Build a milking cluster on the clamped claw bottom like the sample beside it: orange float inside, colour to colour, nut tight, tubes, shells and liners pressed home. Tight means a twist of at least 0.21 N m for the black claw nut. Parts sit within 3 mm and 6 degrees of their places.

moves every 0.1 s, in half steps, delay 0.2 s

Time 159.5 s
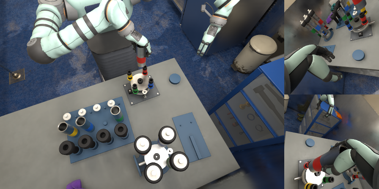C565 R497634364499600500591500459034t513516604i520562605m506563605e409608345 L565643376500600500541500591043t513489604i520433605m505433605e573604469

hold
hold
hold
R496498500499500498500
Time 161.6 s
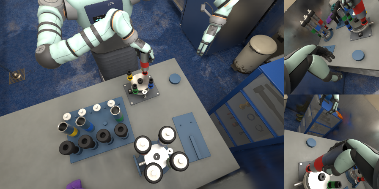C565 R498643364502600498591497459033t511517604i522561605m506563604e409615345 L564643376500600500541500591043t513489604i520433605m505433605e573604469

R496502498t500501500i500499500m500499500
R496502500t500499500i500501500m500501500
R496502500t500499500i500501500m500501500
Rt500499500i500502500m500502500
R496496500t500498500i500502500m500502500
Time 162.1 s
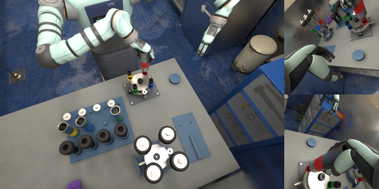C565 R498643364502600499591498459038t512514604i522563606m506565605e409615345 L565643376500600500541500591043t513489604i520433605m505433605e573604469

R496474500t500491500i499509500m500509500
R496446500t501485500i499516499m500514500
R497424502t501485500i498516499m500513500
R495414503t501492500i499508499m500506500
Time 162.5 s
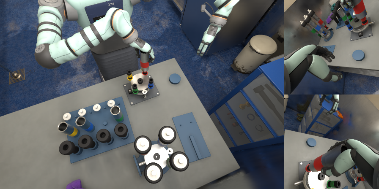C565 R498639363501600499591499459049t512509604i521569606m506571605e409610345 L565643376500600500541500591043t513489604i520433605m505433605e573604469

R483430492t500498500i499501500
R470454474500498500500e477490498
R449476452e455516488
R432490432500498500500
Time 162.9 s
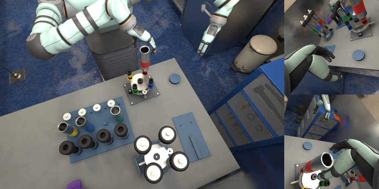C565 R496624362501600499591499459069t512498604i520580605m506580605e406602346 L565643376500600500541500591043t513489604i520433605m505433605e573603469

R423500425
R421506426500498500500
R420514425
R422518424499498503500
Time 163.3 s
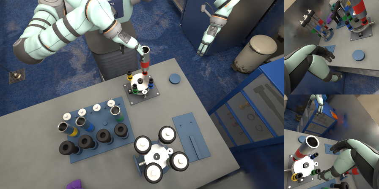C565 R482623347501600499592498460069t512499604i520580605m506580605e390608343 L564643376500600500541500591043t513489604i520433605m505433605e573603469

R425522424499496503500
R425524424
R423526425500498500500
R424530427500498500500e457540510
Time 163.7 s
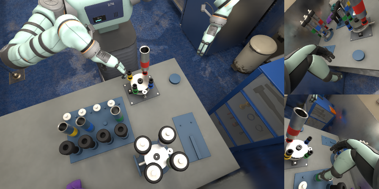C565 R465627330501600499593499463069t512499604i520580605m506580605e375615344 L565643376500600500541500591043t513489604i520433605m505433605e573603469

R424532427500498500500
R424536427499498503500
R428540429499498503500
R431542430500498500500
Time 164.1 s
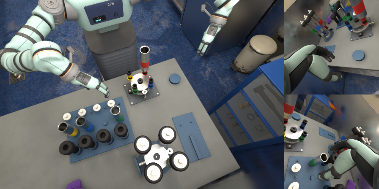C565 R449635313501600500593499464069t512499604i520580605m506580605e365623347 L564643376500600500541500591043t513489604i520433605m505433605e573603469

R437548436500498500500
R446554447498498501500
R464552468498498501500
R483544487
